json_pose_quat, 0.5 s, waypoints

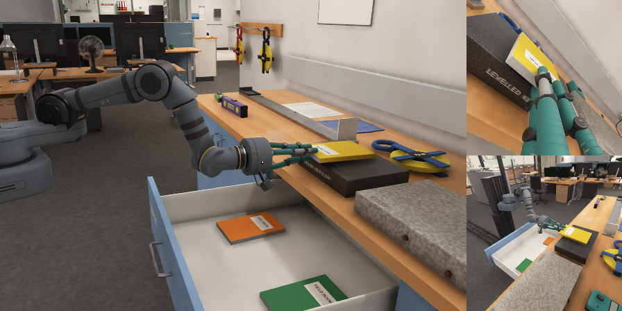R 753 -418 284, 94 -33 -4, 4 -2 100, 22. Base. Camera -55 -1080 649, 59 73 -35, 78 -63 0
{"arm": {"position": [0.753, -0.418, 0.284], "rotation": [0.562, 0.590, 0.417, 0.402], "gripper": 0.022}, "base": [0.000, 0.000, 0.000]}

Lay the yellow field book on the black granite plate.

{"arm": {"position": [0.753, -0.419, 0.270], "rotation": [0.568, 0.584, 0.413, 0.407], "gripper": 0.039}}
